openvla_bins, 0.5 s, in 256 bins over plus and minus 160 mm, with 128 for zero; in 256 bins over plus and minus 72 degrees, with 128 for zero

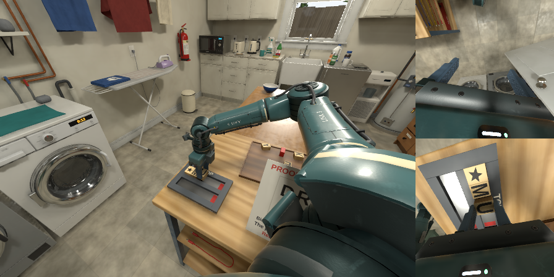R -20 134 629, 0 81 59, 49 -52 70, 39. L -458 85 126, 0 81 59, -77 38 -52, 110. Base. Head -40 36. Camera 531, 0 -81 -59

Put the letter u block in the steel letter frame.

125 137 137 128 128 128 1 128 128 128 128 128 128 255 128 128 128 128 128
